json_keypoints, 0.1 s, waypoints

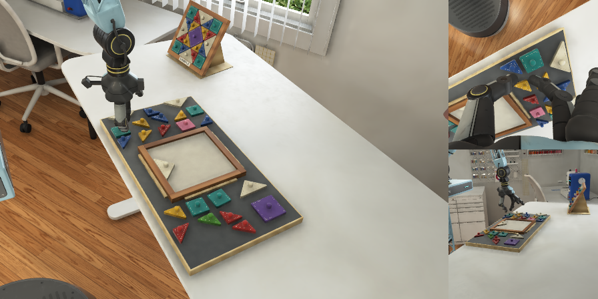R 493 201 89, 4 6 -100, 46 89 7, 20, tips 0 -23 175, 30 124 158, 0 21 178, -30 124 158. Base. Camera 229 -751 822, 42 63 -65, 87 -49 8
{"arm": {"points": [487.8, 194.4, 208.9, 483.3, 183.2, 87.8, 501.8, 219.0, 90.5], "thumb": [0.0, -22.7, 175.5], "index": [30.3, 123.9, 157.6], "middle": [0.0, 21.0, 178.1], "ring": [-30.3, 123.9, 157.6]}, "base": [0.0, 0.0, 0.000]}

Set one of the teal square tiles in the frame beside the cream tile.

{"arm": {"points": [479.8, 226.3, 199.7, 476.4, 214.7, 78.6, 491.3, 252.0, 81.3], "thumb": [0.0, -22.3, 176.4], "index": [30.3, 125.0, 156.3], "middle": [0.0, 21.1, 178.1], "ring": [-30.3, 125.0, 156.3]}, "base": [0.2, 0.0, 0.000]}
